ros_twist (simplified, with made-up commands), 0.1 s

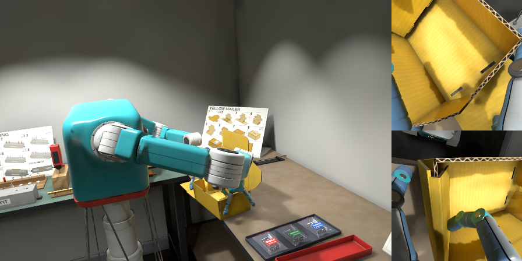R 427 -130 881, -9 43 -90, 56 77 31, 126, tips 0 -75 121, -8 0 108, 0 90 112, -94 0 110. L 403 45 877, 12 -56 -82, -98 -19 -1, 126, tips 0 85 116, 97 0 107, 0 -79 119, -88 0 115. Base. Camera 27 -1158 1461, 26 93 -26, 95 -29 -8

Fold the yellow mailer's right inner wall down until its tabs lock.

right_twist: {linear: {x: 0.002, y: -0.012, z: -0.057}, angular: {x: -0.62, y: -0.14, z: 0.02}}
right_gripper: {position: 0.126}
right_thumb: {thumb_x: 0.000, thumb_y: 0.000, thumb_z: 0.000}
right_index: {index_x: 0.000, index_y: 0.000, index_z: 0.000}
right_middle: {middle_x: 0.000, middle_y: 0.000, middle_z: 0.000}
right_ring: {ring_x: 0.000, ring_y: 0.000, ring_z: 0.000}
left_twist: {linear: {x: 0.000, y: 0.000, z: 0.000}, angular: {x: 0.00, y: 0.00, z: 0.00}}
left_gripper: {position: 0.126}
left_thumb: {thumb_x: 0.000, thumb_y: 0.000, thumb_z: 0.000}
left_index: {index_x: 0.000, index_y: 0.000, index_z: 0.000}
left_middle: {middle_x: 0.000, middle_y: 0.000, middle_z: 0.000}
left_ring: {ring_x: -0.008, ring_y: 0.000, ring_z: -0.017}
cmd_vel: {linear: {x: 0.000, y: 0.000}, angular: {z: 0.00}}
